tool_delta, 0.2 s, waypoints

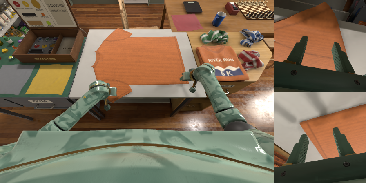R 324 628 413, 0 91 42, -100 -1 2, 50. L -170 625 314, -1 90 43, -100 -2 2, 50. Base. Head 0 63. Camera 1430, 0 89 45, 100 0 0

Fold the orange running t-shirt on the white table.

R500500501500500500500 L500500501
